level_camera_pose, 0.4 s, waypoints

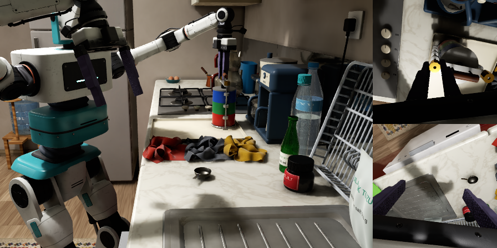R -162 176 820, 32 93 -19, 50 0 87, 128. L 163 233 1497, 0 100 0, 39 0 -92, 23. Base. Camera 446, 0 29 96, 100 0 0
R460544455532593481550500587128 L541558624500600500539500408023 B500500500

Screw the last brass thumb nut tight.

R460544455532593482550500587128 L541558625500600500536500407038
